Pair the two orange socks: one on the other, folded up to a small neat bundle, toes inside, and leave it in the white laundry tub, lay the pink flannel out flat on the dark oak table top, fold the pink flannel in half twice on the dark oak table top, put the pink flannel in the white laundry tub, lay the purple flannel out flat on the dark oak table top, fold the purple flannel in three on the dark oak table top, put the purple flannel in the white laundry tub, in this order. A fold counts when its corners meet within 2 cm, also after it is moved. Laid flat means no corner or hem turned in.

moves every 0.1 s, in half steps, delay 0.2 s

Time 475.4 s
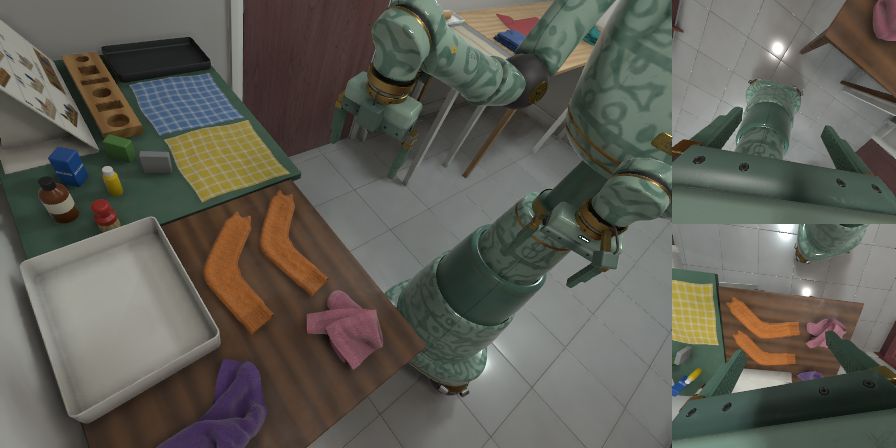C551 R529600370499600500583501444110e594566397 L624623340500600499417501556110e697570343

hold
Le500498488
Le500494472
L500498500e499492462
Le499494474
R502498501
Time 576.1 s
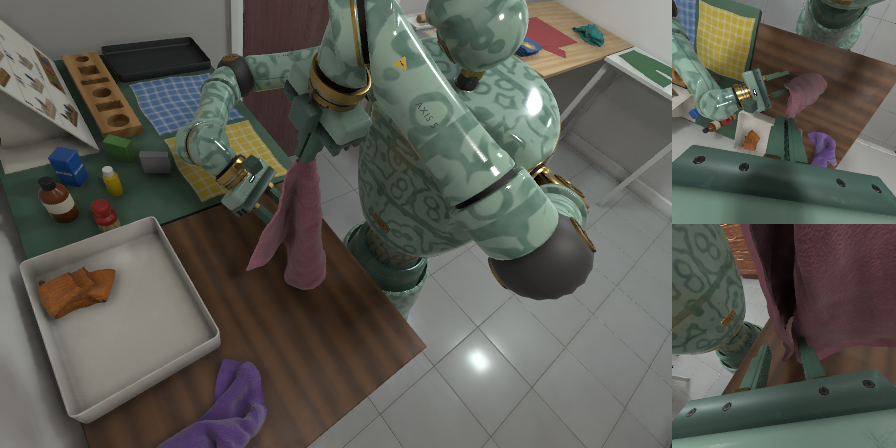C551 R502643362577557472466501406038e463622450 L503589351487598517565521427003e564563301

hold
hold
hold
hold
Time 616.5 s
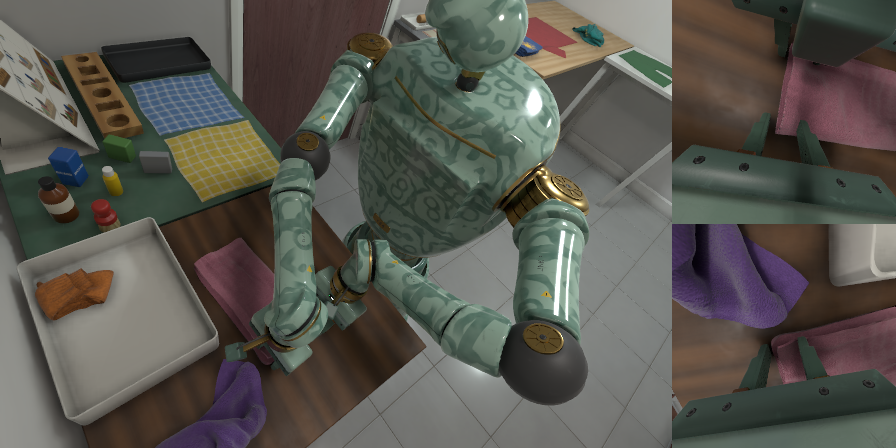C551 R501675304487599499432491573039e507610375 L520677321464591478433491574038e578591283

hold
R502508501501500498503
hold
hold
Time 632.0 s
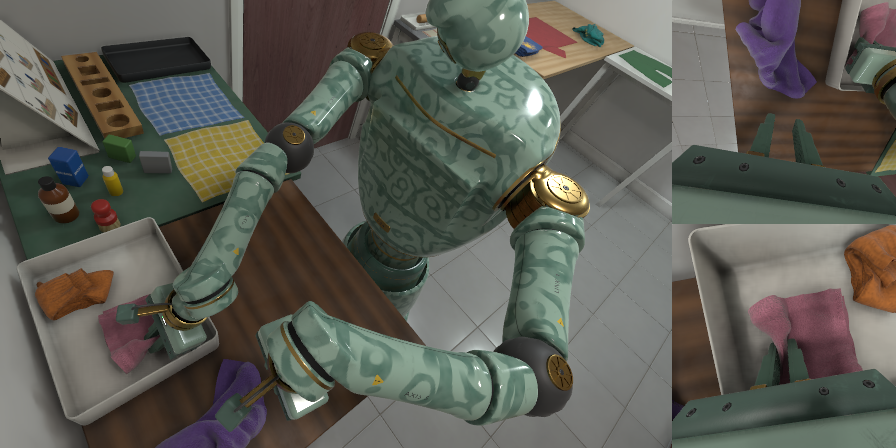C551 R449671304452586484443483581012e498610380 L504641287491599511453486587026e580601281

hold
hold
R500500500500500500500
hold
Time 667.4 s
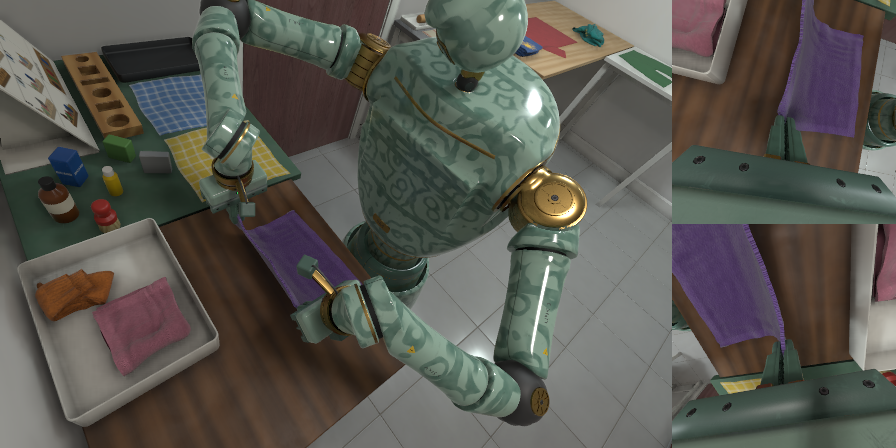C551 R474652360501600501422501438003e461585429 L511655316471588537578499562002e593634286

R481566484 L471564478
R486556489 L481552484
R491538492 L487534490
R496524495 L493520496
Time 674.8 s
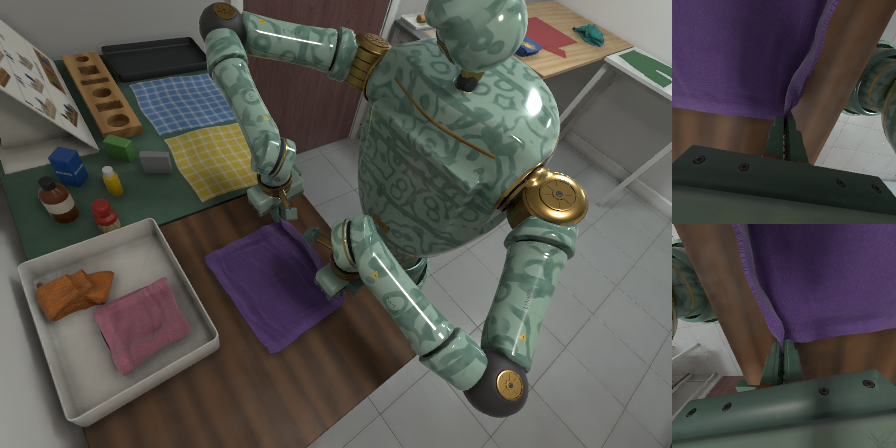C551 R497665379510599508424513436004e459590436 L534666338508599509576488564004e583622285

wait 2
R493500496505500496500 L495500492503500495500
R484500488508500491500 L486500485509500489500
R471502478512500484500 L471502474515500483500
R463504473515500479500 L462506466517500480500
R457510470519500476500 L457510463517500480500
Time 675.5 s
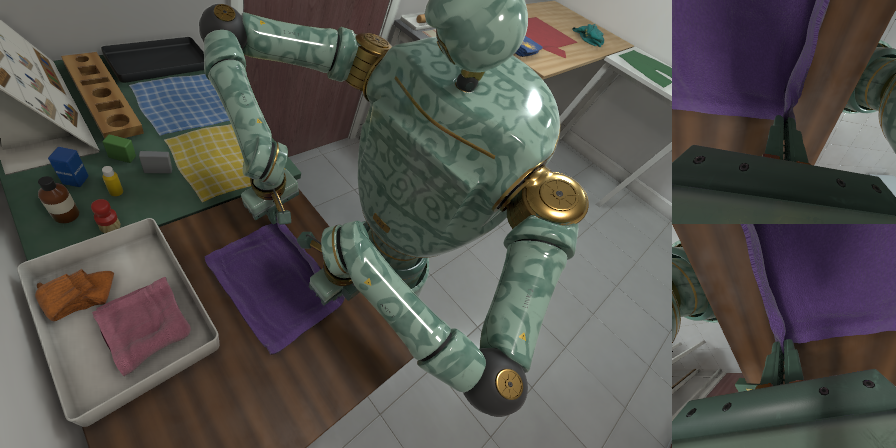C551 R494665376516598514425521437004e460590433 L530667334516598514575478563004e581622285

R458514468517502480500 L457516463516500481500
R465516472511502486500 L463520469513500487500
R475518480507500492500 L472520476507500492500
R487518490 L484518488
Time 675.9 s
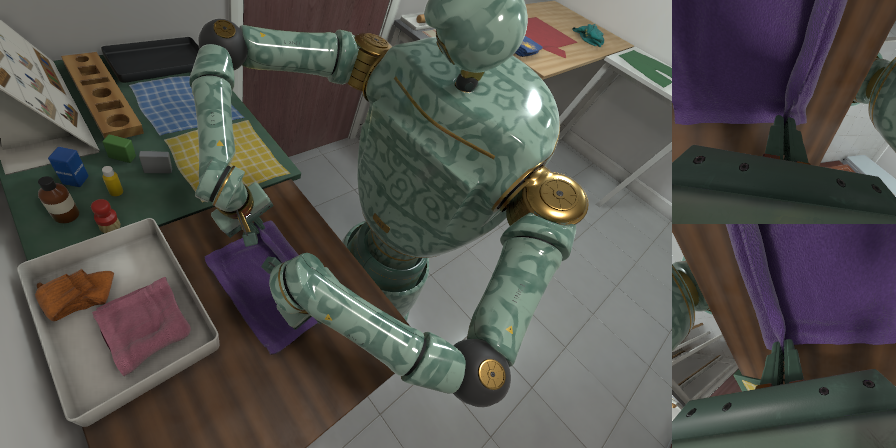C551 R485668370531592525430540441004e461594424 L522670326530592526570461559004e574622289

R497514498 L495514497e497516510
R500508500 L500508500
hold
hold
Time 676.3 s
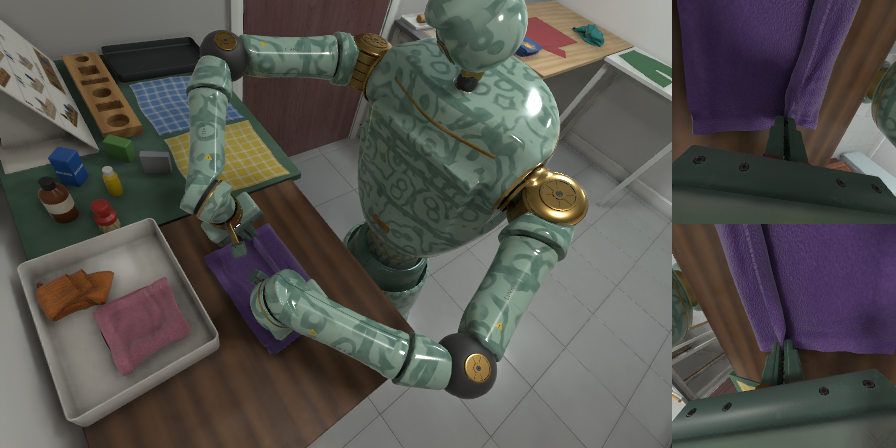C551 R483671368531591527430541441004e462596422 L519673325530591527570459559004e573624291

hold
R498496499500500500522 L498496499500500500522
R493490496 L494492494
R487476490 L489476491
R483462485497500501500 L485460486499500502500
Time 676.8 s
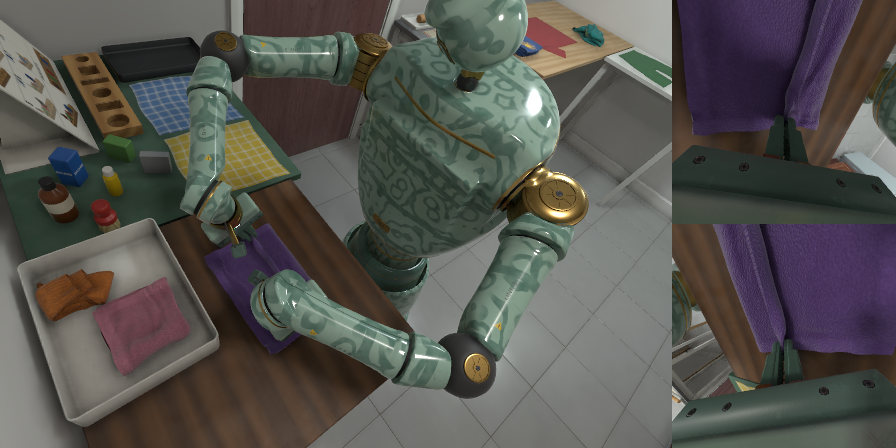C551 R483671368531591526430541441021e462595421 L519673324530591527570460559026e573623291

R475450483493500508500 L482448483493500508500
R469446482489502514500 L481444477489502514500
R459448478482502522500 L478446471482502522500
R452454476478502529500 L475452464476502528500
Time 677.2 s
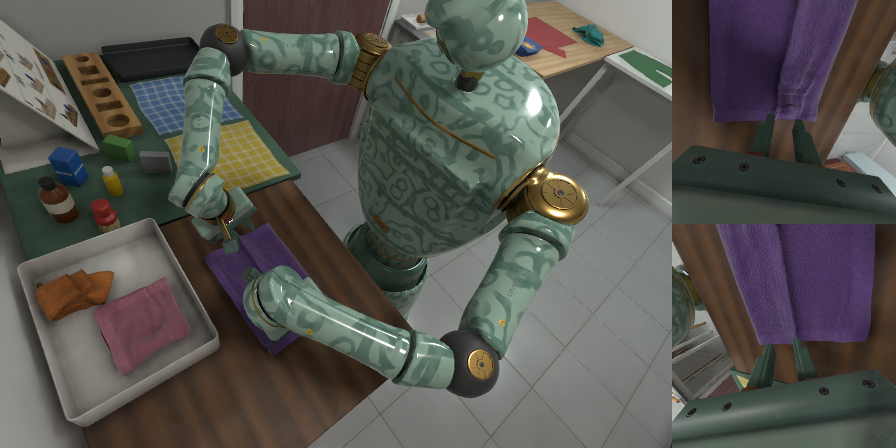C551 R478662365528593523429536440026e463589422 L515664321527593524572464560026e571616289

R450460475478502529500 L475458464475502530500
R454464475479502527500 L476462467479502527500e512496491
R465474481482502522500 L480470474483500520500
R477482488489500514500 L489480484489500514500
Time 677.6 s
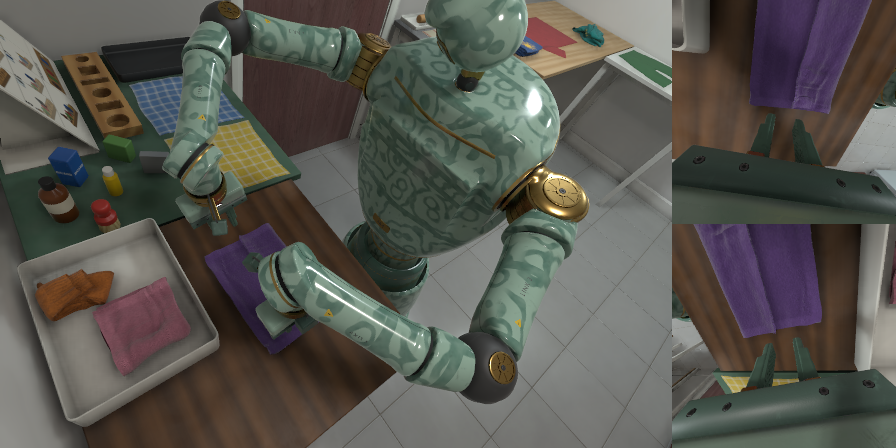C551 R468652359510599508423512438026e462582427 L510654313508599507577489562026e574613286

R489490496496500507500 L495490492
R497496498
L500500500498500499500
hold
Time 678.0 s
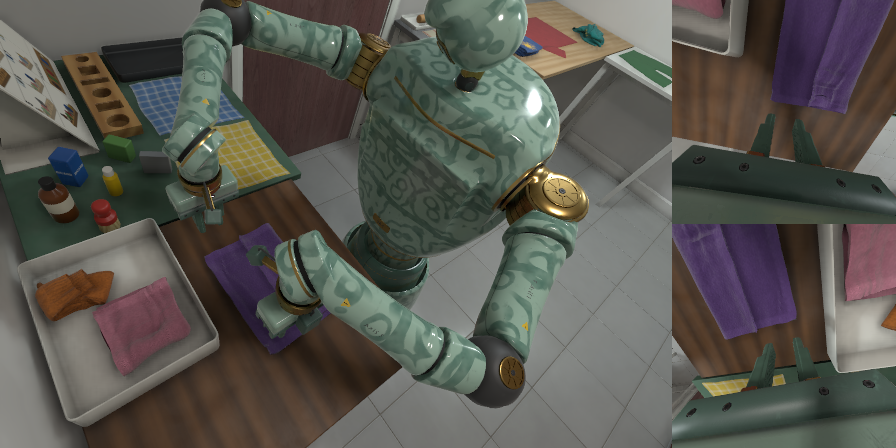C551 R464649357501600501422501438026e462581428 L508651310499600501578500563026e575612286

hold
L509510512503500499500
L518526525504500498500
L531550542504500493500
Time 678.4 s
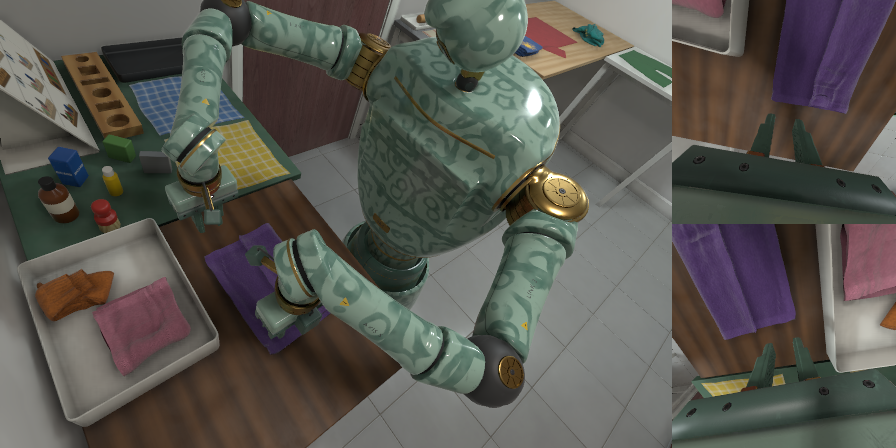C551 R464649357501600501422501438026e462581428 L508651310500600500578500563026e575613286

L539566556505500491500
L537570552507500492500
L528566540506500494500e512554514
L517560522
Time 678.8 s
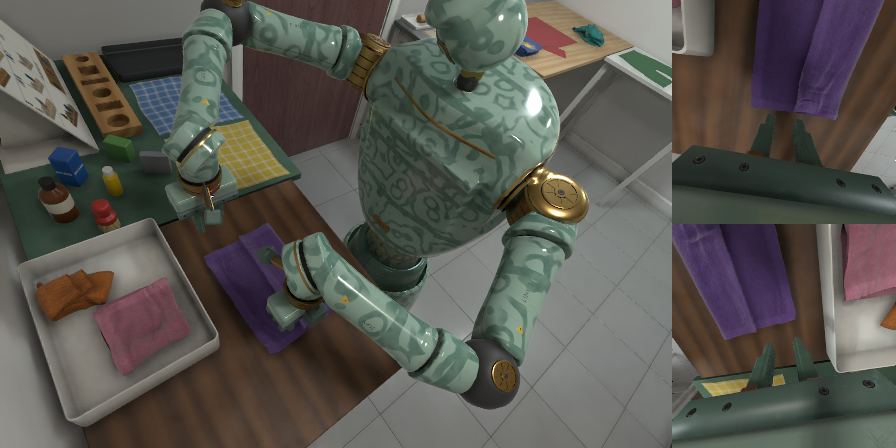C551 R464649357501600501422501438026e462581428 L514663320504600504578494562026e577621287

L507550509
L501534503
L499522502
hold
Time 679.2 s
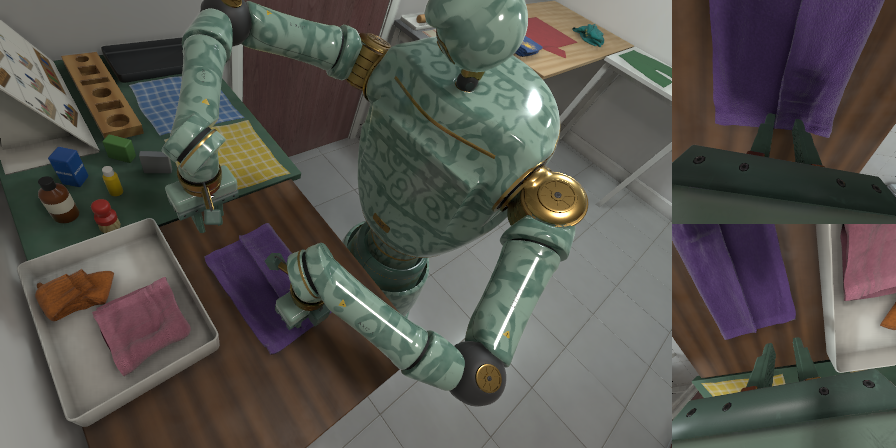C551 R464649357501600501422501438026e462581428 L517675324507600506578491562026e579629290

L502502501
hold
hold
L502500501500500500490
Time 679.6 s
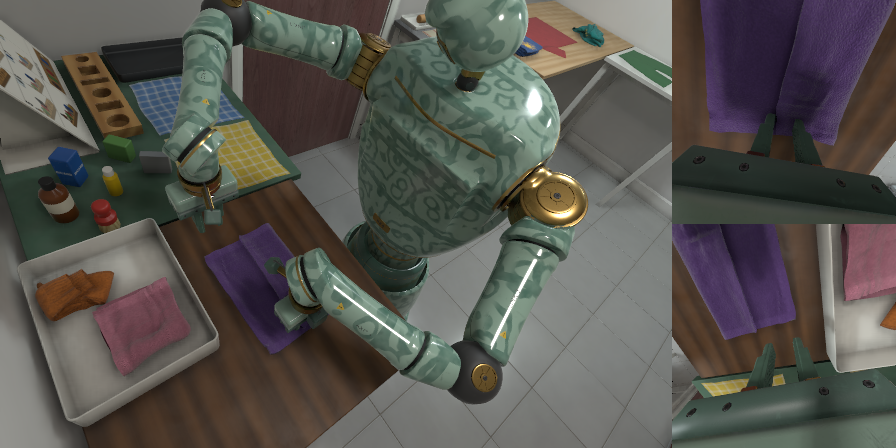C551 R464649357501600501422501438026e462581428 L517677324506600506578491562026e579630290

L502500501500500500490
L500500500500500500490
L500500500500500500492
L500500500500500500492
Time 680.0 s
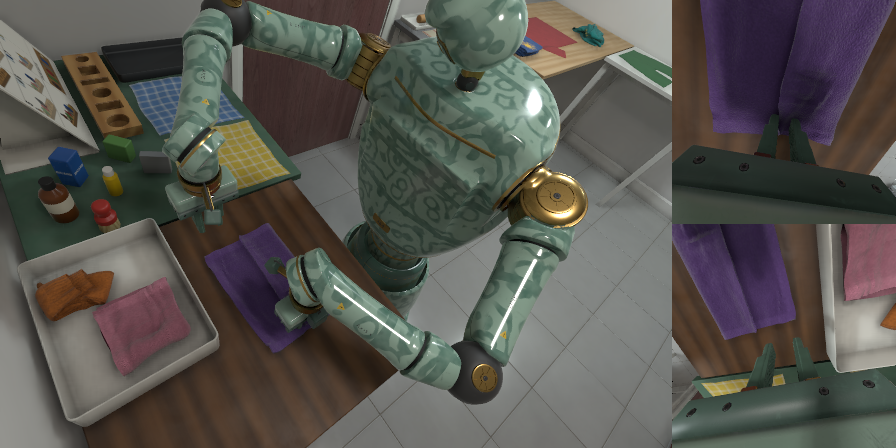C551 R464649357501600501422501438026e462581428 L517677324506600506578491562015e579630290

hold
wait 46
L507494504501500498500
L514486508503500495500
L524474514505500491500
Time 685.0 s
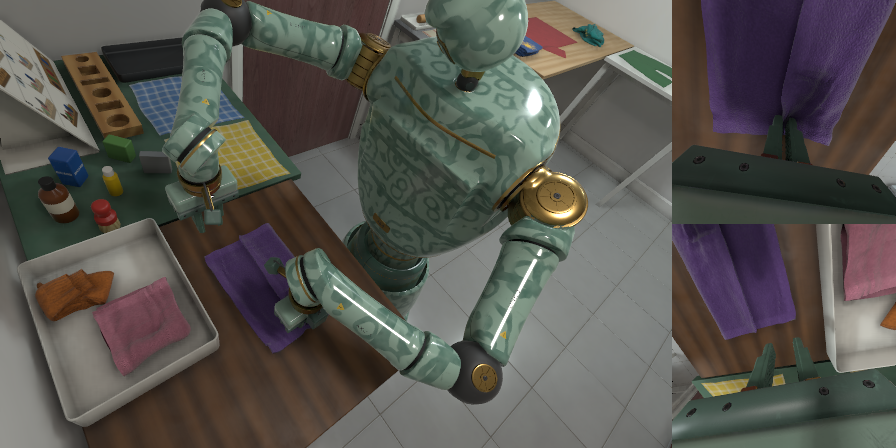C551 R464649357501600501422501438026e462581428 L517677324507600506578491562006e579629290

L533464519509500489500
L538460525510500487500
L540460526509500489500
L535470523507500492500
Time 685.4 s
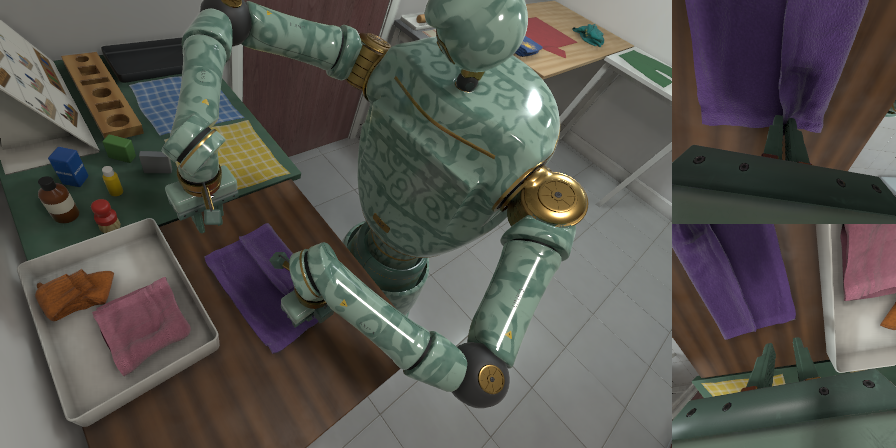C551 R464649357501600501422501438026e462581428 L521672327512599510577484562006e579626288

L526484518506500494500
L505502503
L484518488e494518510
L471528478e491526515
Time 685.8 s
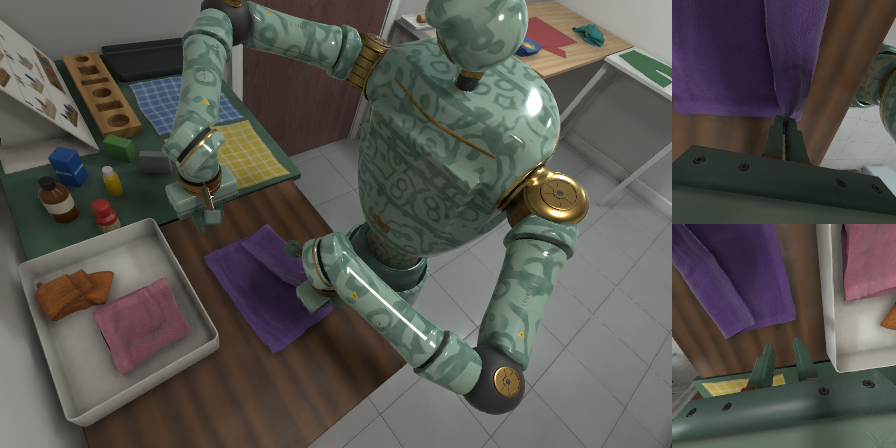C551 R464649357501600501422501438026e462581428 L529666332518597515576476561006e581621285

L467530473
L474524477
L484516488
L493508496
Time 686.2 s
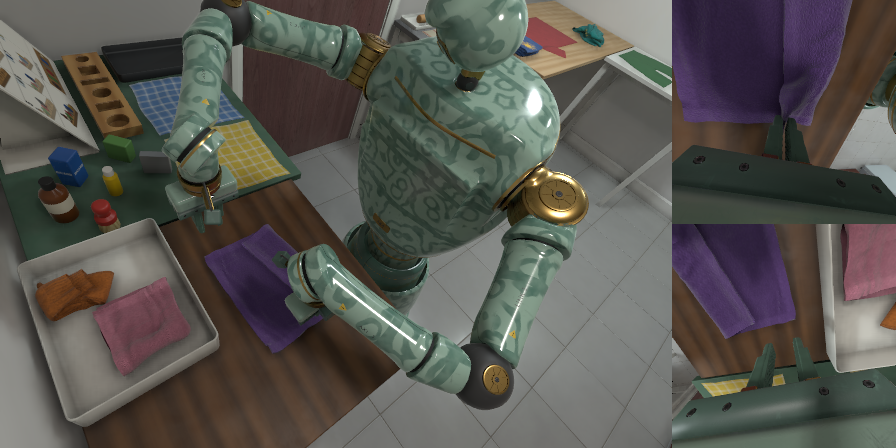C551 R464649357501600501422501438026e462581428 L523672327519597516576476561006e578625288

hold
hold
hold
hold
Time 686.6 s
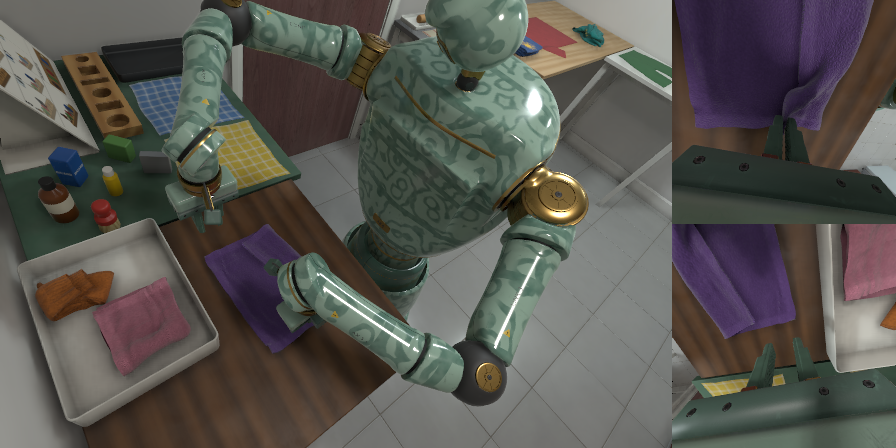C551 R464649357501600501422501438026e462581428 L521673326518597516576476561006e578626289

hold
L500498500
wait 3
L497496498500500500520
L491490495
L489476491
L485462486499500502500
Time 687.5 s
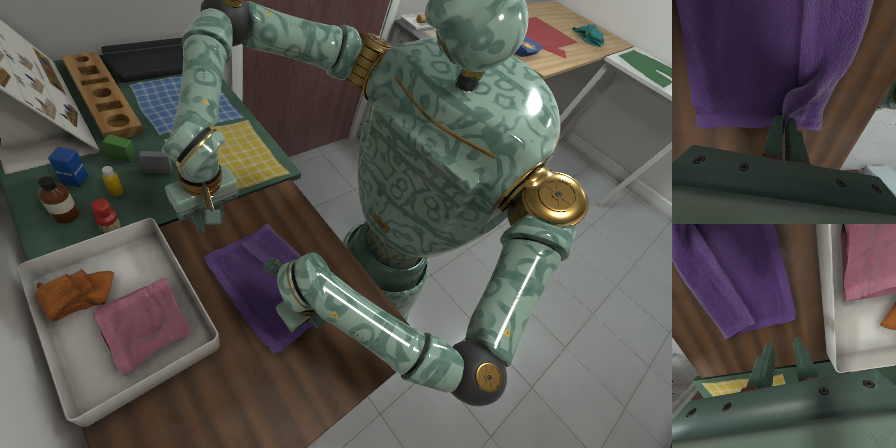C551 R464649357501600501422501438026e462581428 L520673325518597516576476561026e577625289

L480446479494500506500
L473434470490500513500
L467432457484500519500
L464436451482500522500e501472491
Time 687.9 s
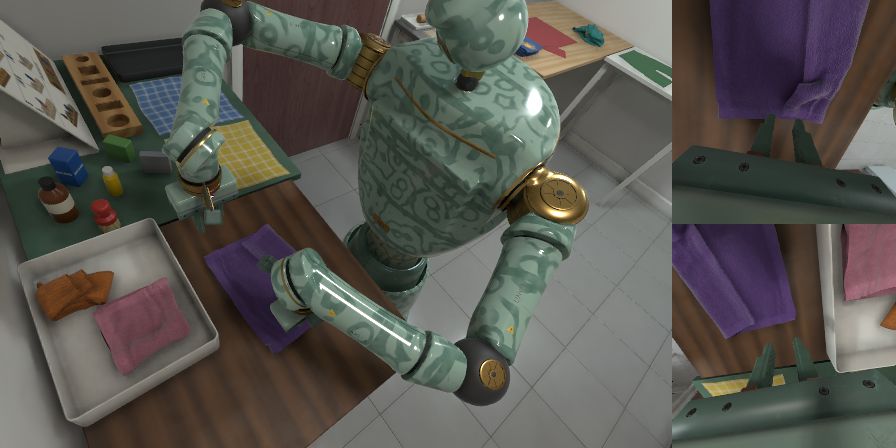C551 R464649357501600501422501438026e462581428 L516664321515598513577480561026e575617287

L471450459486500520500
L480470474490500513500
L491484488493500508500
L498494496
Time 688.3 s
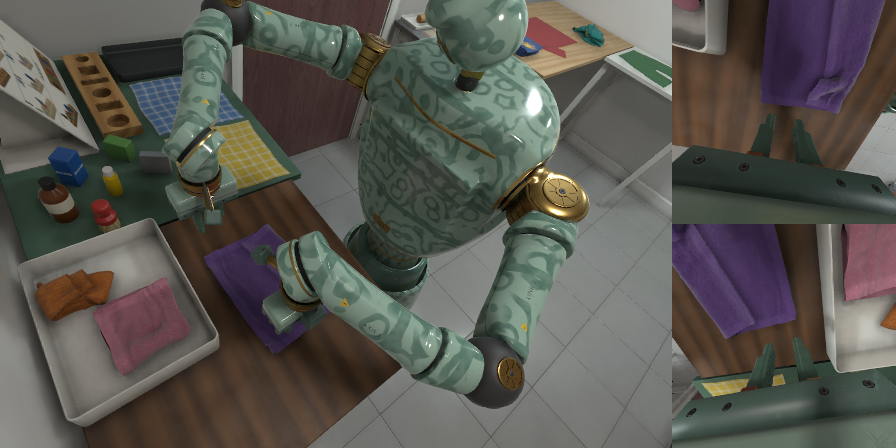C551 R464649357501600501422501438026e462581428 L510652312502600502578497562026e575613286

hold
hold
hold
R511508504 L506508510501500498500
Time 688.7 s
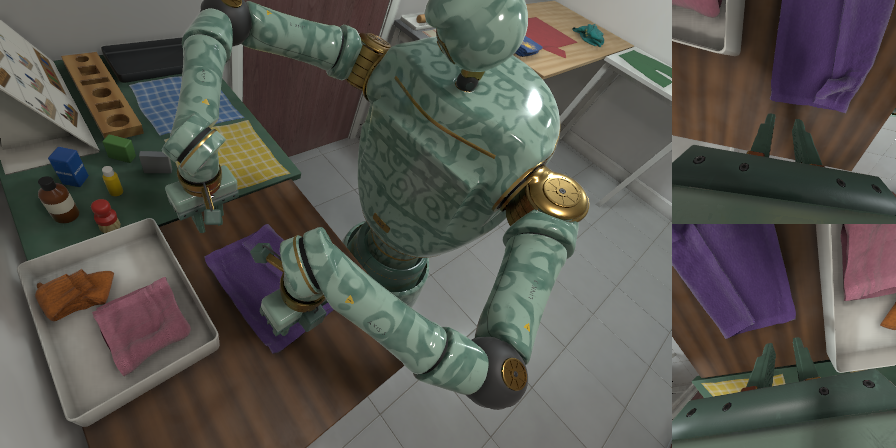C551 R464649357501600501422501438026e462581428 L509651311499600500578500562026e576612286

R525520508501500498500 L512520523502500497500
R543536514503500495500 L520536540503500495500
R557548518504500493500 L529550552506500494500
R563556519506500494500 L532558556506500494500
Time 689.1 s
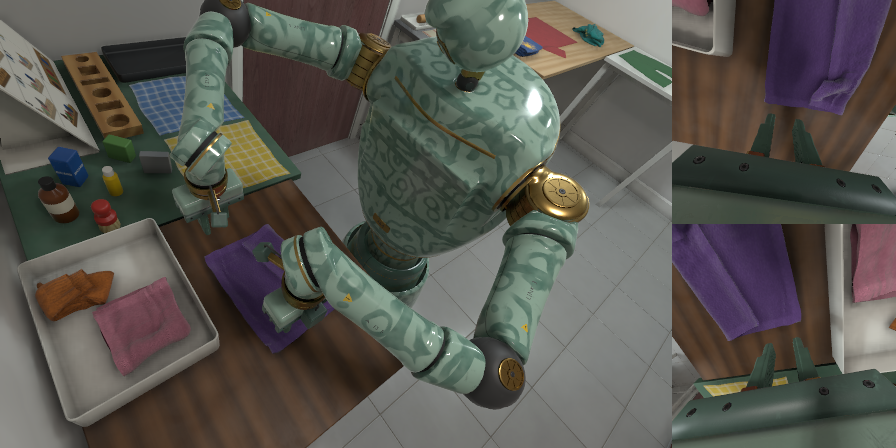C551 R467652358502600501422502438026e462582428 L510654314501600501578499562026e576613286

R561556518506500494500 L529558552506500494500e503546514
R544552512 L521554538503500495500
R525546508502500497500 L513548522502500497500
R513542505 L506542510
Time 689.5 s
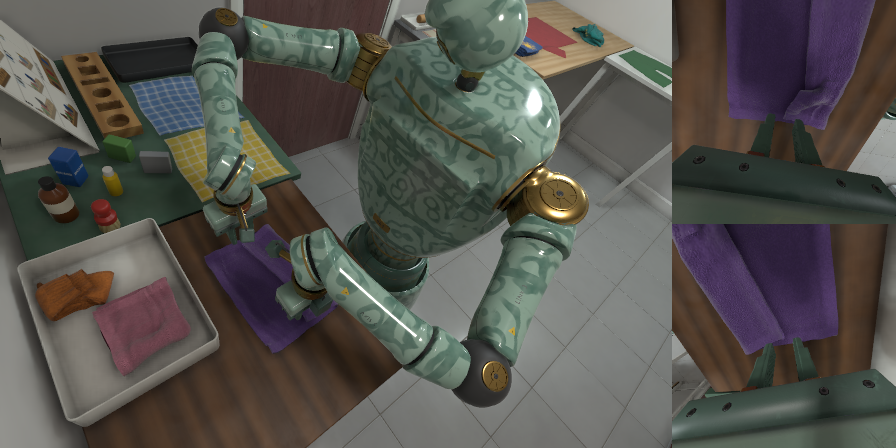C551 R480666362506600505422508438026e461590427 L517668326506600505578492562026e577624288

R505538503 L502536504
R502526501 L502526501
R500516500 L500516500
L500508500
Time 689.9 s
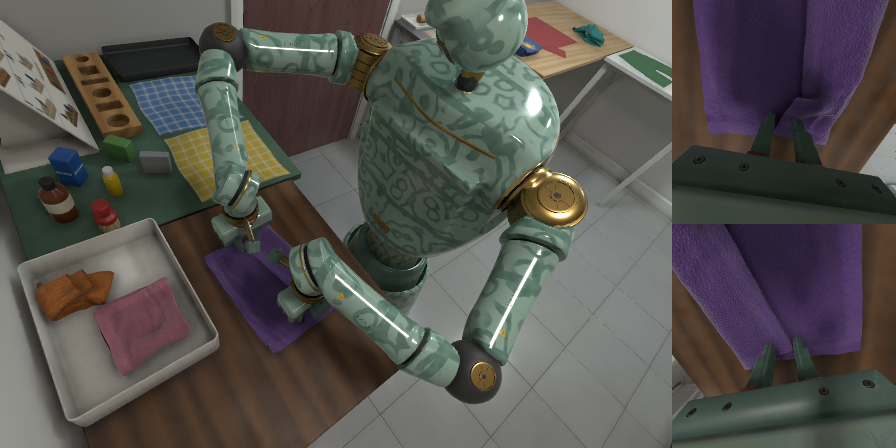C551 R482674362507600506422509438026e461595425 L518676328507600506578491562026e578629290

hold
hold
hold
R500504500500500500490 L500498500500500500490
R500504500500500500490 L500500500500500500490
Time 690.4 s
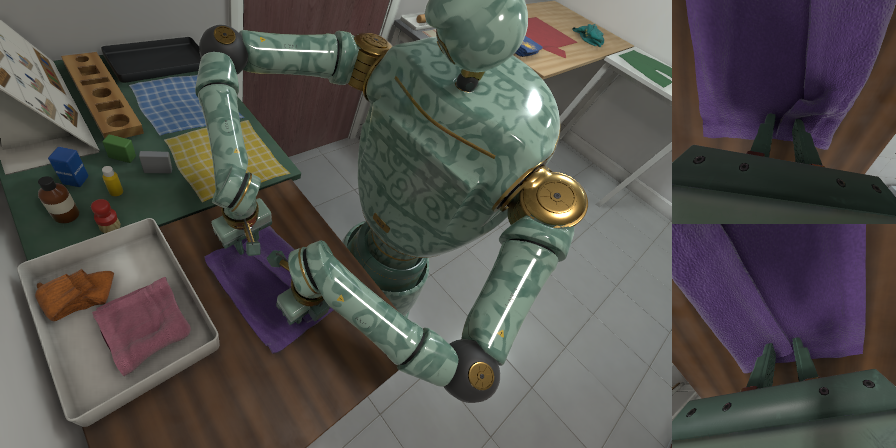C551 R482674362507600506422509438026e461595425 L517677328506600506578491562026e578630291

R501502503500500500492 L500500500500500500492
R501502503500500500492 L502500501500500500492
R502502501500500500492
hold
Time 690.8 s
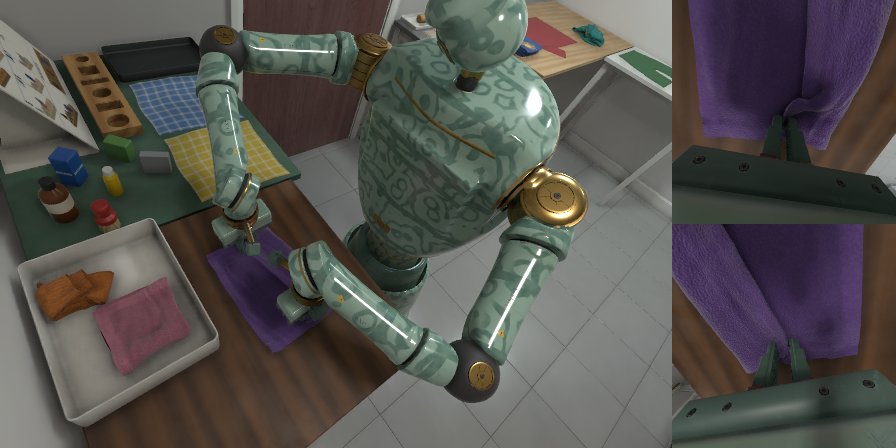C551 R482674362507600505422509438017e461595425 L517677328506600506578491562007e578630291

hold
L500500500
R499502502500500500495
hold
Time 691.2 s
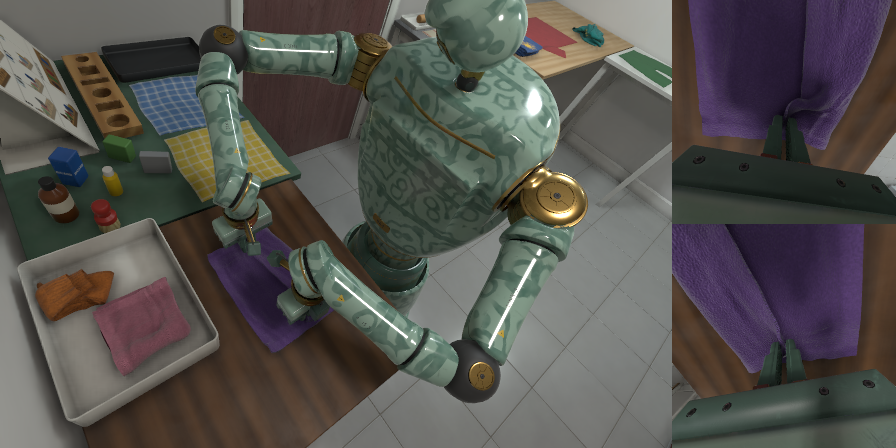C551 R482674362507600505422509438008e461595425 L518677328506600506578491562007e578630291

hold
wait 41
R501496503501500498500 L502494501501500498500
R501486505505500496500 L506486501503500495500
R503474511508500491500 L511474497508500491495
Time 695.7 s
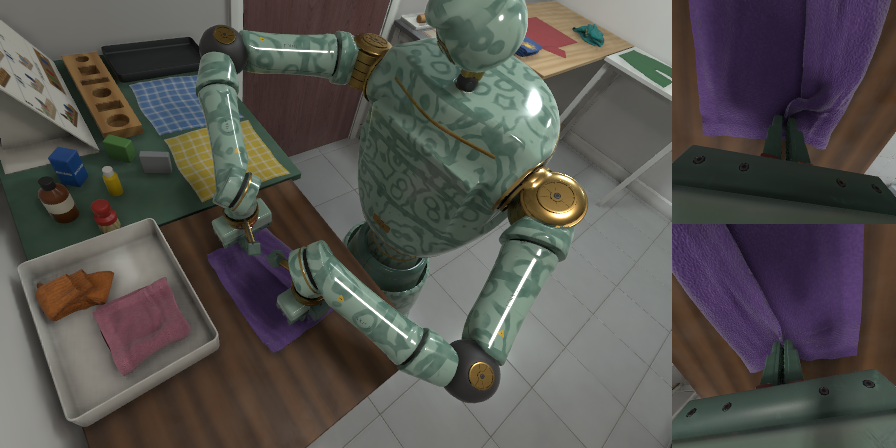C551 R482674362508600505422509438004e461595426 L518676328507600506578491562007e578629290

R504466516510500487500 L515466495509500489500
R504470516507500488500 L514470497508500491500
R504480512505500491500 L510480499507500492500
R501490505 L505490499
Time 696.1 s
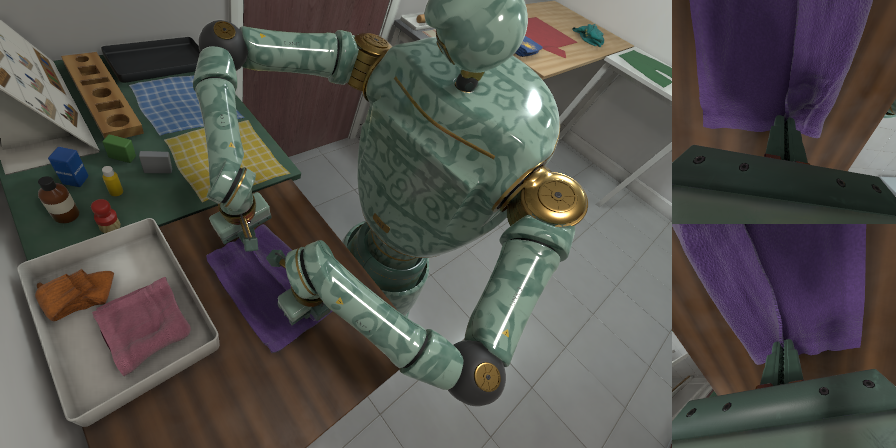C551 R482669365514598511423518439004e461592427 L520671327513599511577483561003e578624288

R501496503503500499500
hold
hold
L502500501501500498500
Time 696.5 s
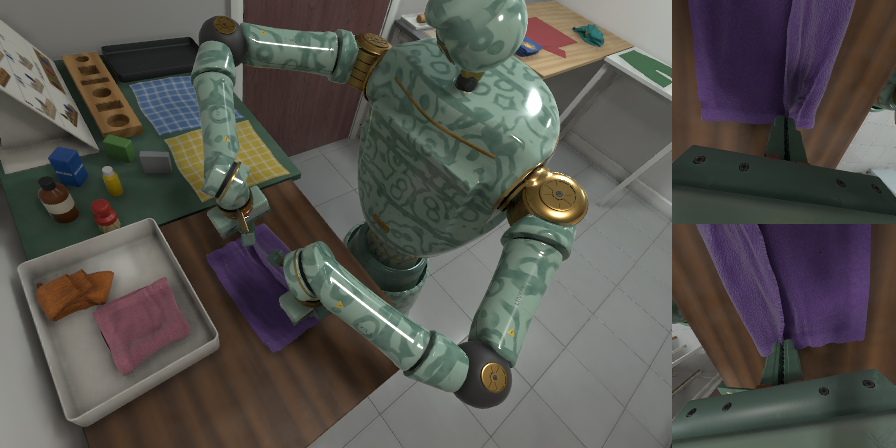C551 R483667366517598513424521439004e461592427 L521669327515598513577480561003e578623288

hold
R502498501
R502496504501500498500 L503498499501500498500
R503498507502500497500 L505500496502500497500
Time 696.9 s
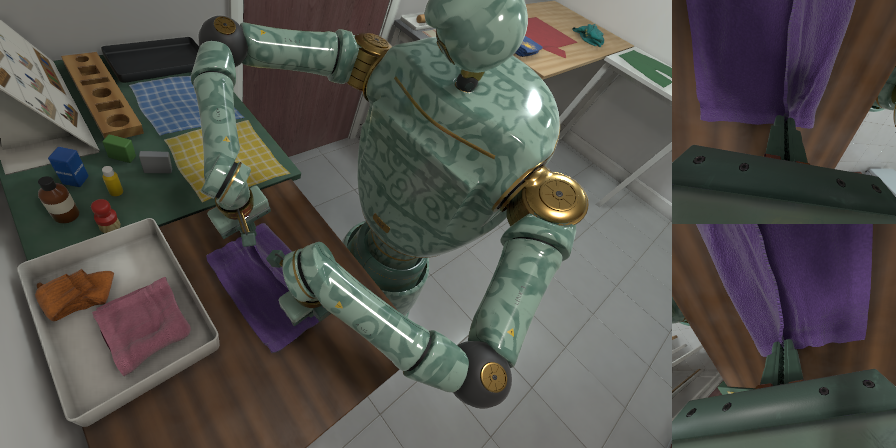C551 R483667366517598513424521439004e461592427 L521669327516598514576479561003e578623288

R504502509503500495500 L506506494502500497500
R503510507 L503512495502500497500e504514505
R499518502 L499518497
R496520500 L499518497
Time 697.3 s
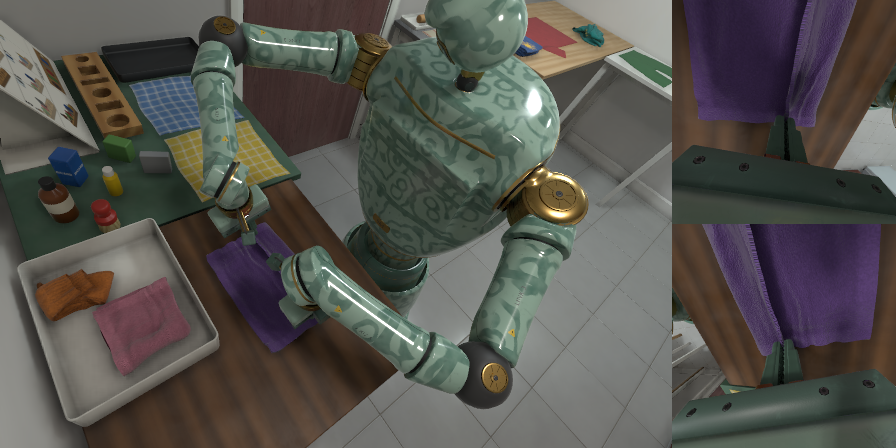C551 R483668367519597515424524439004e461592427 L521670326518597515576476561003e578624288

R498516499 L499514497
R498508499 L498508499
L500502500
hold
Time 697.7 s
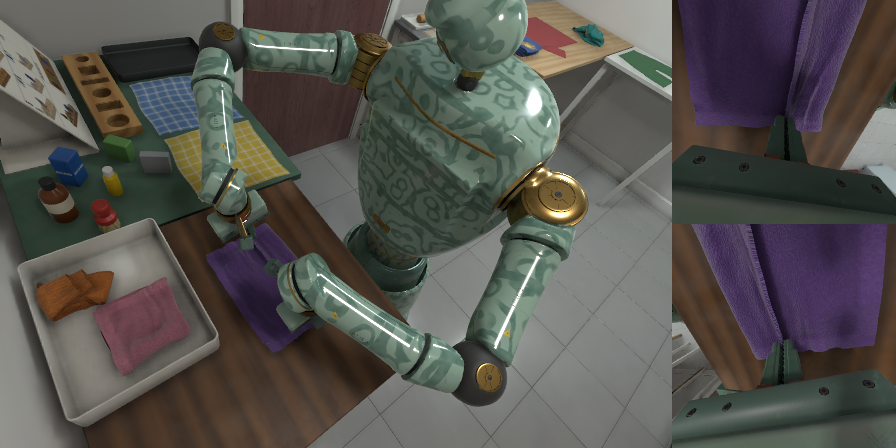C551 R483671367519597515424524439004e461594426 L521674325518597516576476561003e578626289

hold
R498496499500500500522 L498496496500500500523
R493492496 L492492493
R487478490 L489478491
R484462488 L486462489499500502500
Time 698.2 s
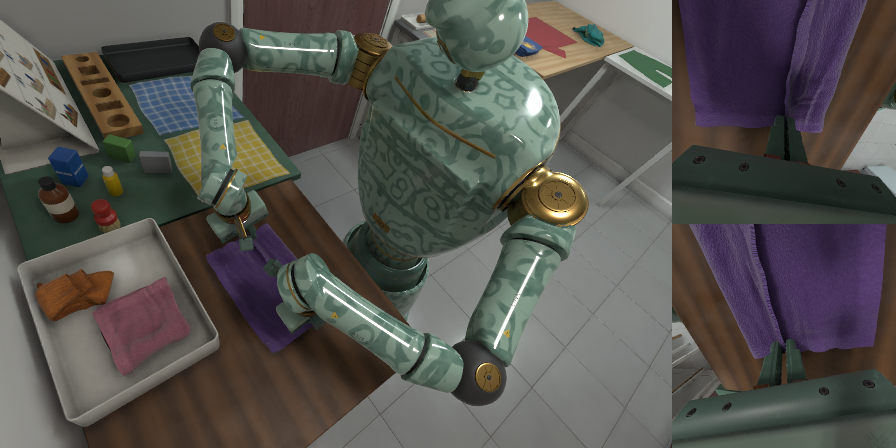C551 R482671367519597515424524439026e461594426 L520673325518597516576476561019e578626289

R476446486496500507500 L481444482494500506500
R469436486490500513500 L477432472490500513500
R460432485486500520500 L473428463486500520500
R454436484484500523500 L469434458482500522500e502470489
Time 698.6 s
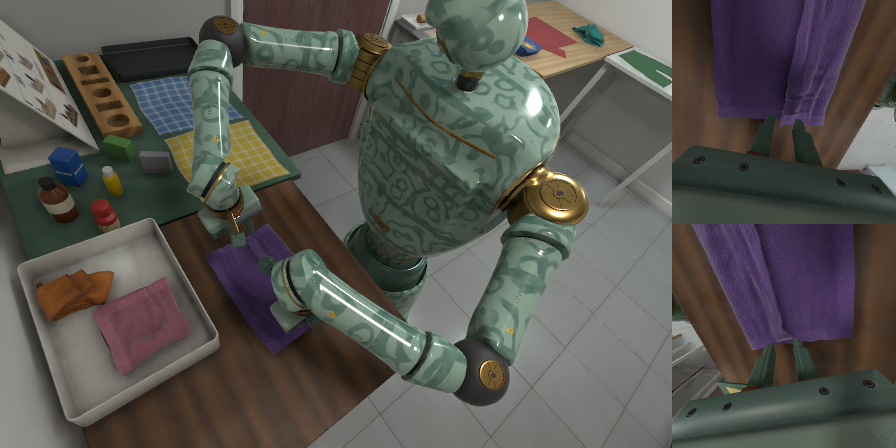C551 R478662364516598513423521439026e461587427 L517664321515598513576480561026e576618287

R463452487486500520500 L475450464484500519500
R475470492490500513500 L484470476490500513500
R486486496494500506500 L493484489494500506500
hold
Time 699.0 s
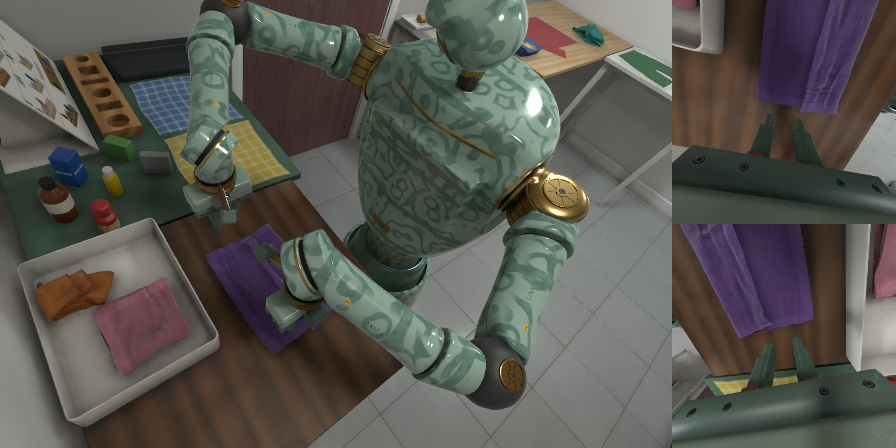C551 R469650361502600502422503438026e461581431 L511652313501600502578498562026e576613285

hold
hold
hold
hold
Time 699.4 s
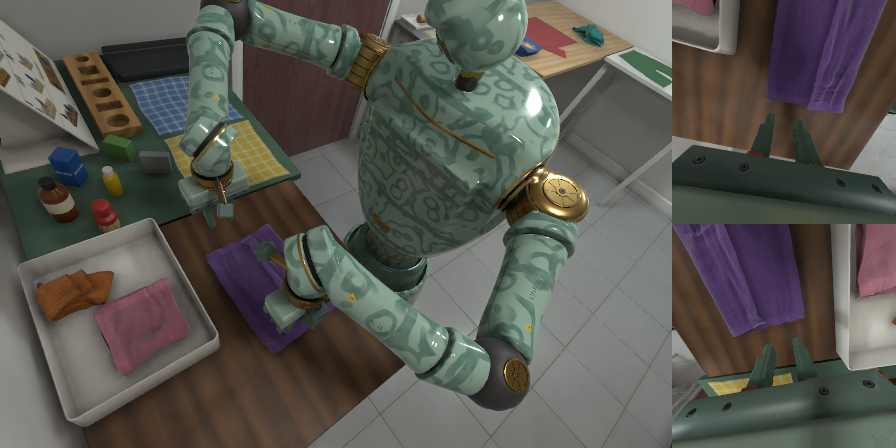C551 R468649361501600500422501438026e461581432 L510651312500600500578500562026e576612285

R500512493500498500510 L493514500500498500510
R494530483501498498500 L483532497503498499500
R485556470504496498500 L471554494504496498500
R483574462504494498500 L462572494502496497500
R485578466502496497500 L467578497502496497500
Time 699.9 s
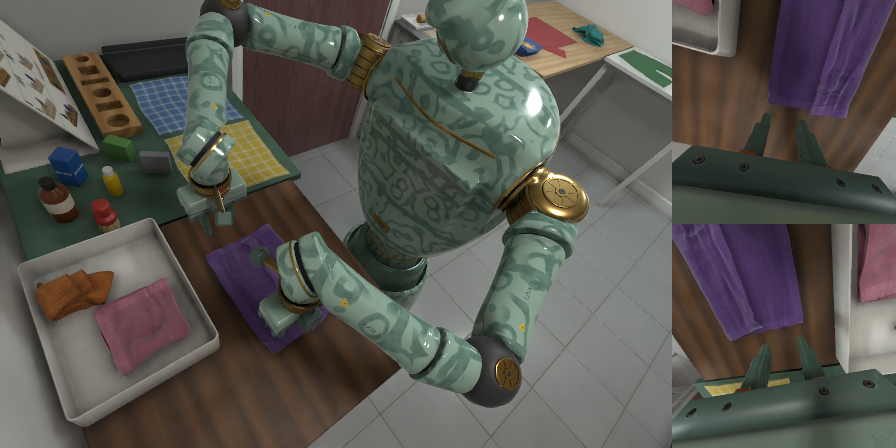C551 R467655357502600502423503437036e462585427 L507657312501600502577498564036e574617288

R490572478501498498500 L476572497e488552532
R497560489500498500500 L489560498500498500500
R499548497 L497550501
R500534500 L500536500
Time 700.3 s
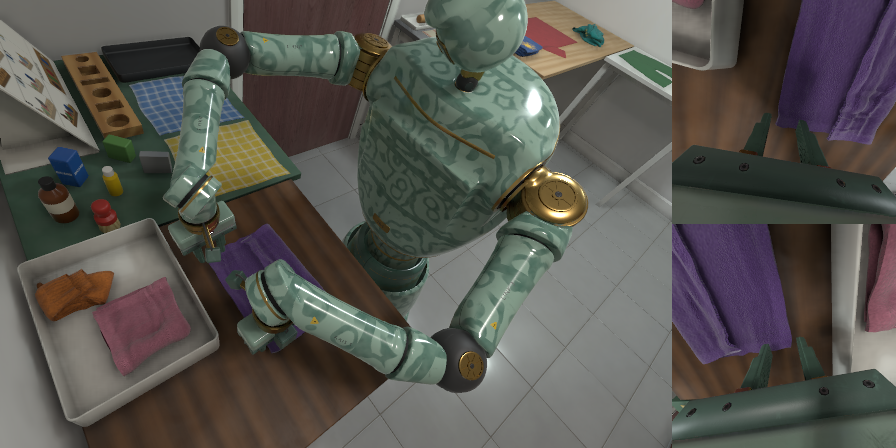C551 R464671351504600504424505435036e464594418 L501673311503600503576495565036e570627294

R500522500 L500522500
R502514501 L500508500
hold
hold
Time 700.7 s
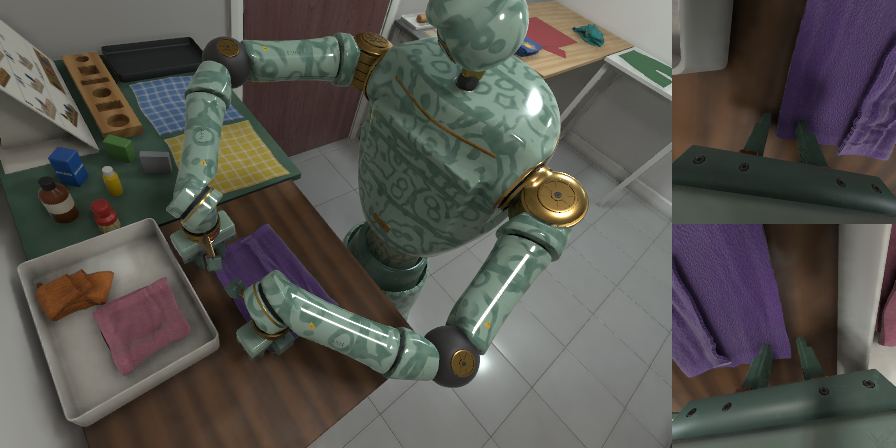C551 R464675351503600503424504435035e464597418 L501678311503600503576496565036e571630296

R502510501 L500506500
R502508501
L500506500
hold
hold
R502508501501500498465 L500506500500500500464
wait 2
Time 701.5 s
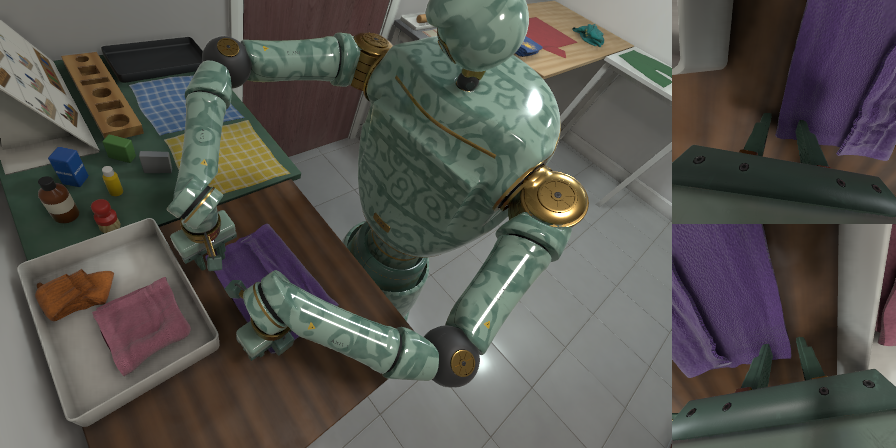C551 R464675351503600503424504435035e464597418 L501678311503600503575496565035e571630296

R497508501
hold
hold
R501500503499500502500 L503498502499500502500
R507490509498500503500 L510484506498500503500
